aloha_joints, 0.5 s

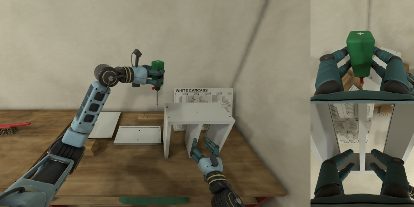R joints 3 28 -39 119 -46 -28 -24, 531 -57 187, 94 35 1, -35 94 -1, 38, tips 19 -27 131, 19 27 131, -19 27 131, -19 -27 131. L joints 48 34 -11 107 -118 63 -95, 622 176 452, 80 -58 -19, -59 -81 -2, 34, tips 19 22 129, 19 -29 131, -19 -28 131, -19 23 129. Torso joints 749. Base. Head 18 33. Camera 138 30 629, 79 26 -55, 32 -95 0
[0.839, 0.598, -0.201, 1.865, -2.062, 1.091, -1.652, 0.31, 0.019, 0.022, 0.129, 0.019, -0.029, 0.131, -0.019, -0.028, 0.131, -0.019, 0.023, 0.129, 0.055, 0.487, -0.682, 2.072, -0.796, -0.490, -0.420, 0.34, 0.019, -0.027, 0.131, 0.019, 0.027, 0.131, -0.019, 0.027, 0.131, -0.019, -0.027, 0.131, 0.749, 0.000, 0.000, 0.000, 0.322, 0.579]

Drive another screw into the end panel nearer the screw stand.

[1.113, 0.471, -0.439, 2.133, -2.550, 1.463, -1.063, 0.17, 0.019, -0.017, 0.105, 0.017, 0.030, 0.084, -0.019, 0.030, 0.083, -0.020, -0.029, 0.085, 0.055, 0.486, -0.683, 2.071, -0.796, -0.491, -0.421, 0.34, 0.019, -0.028, 0.131, 0.019, 0.027, 0.131, -0.019, 0.028, 0.131, -0.019, -0.028, 0.131, 0.749, 0.000, 0.000, 0.000, 0.322, 0.579]
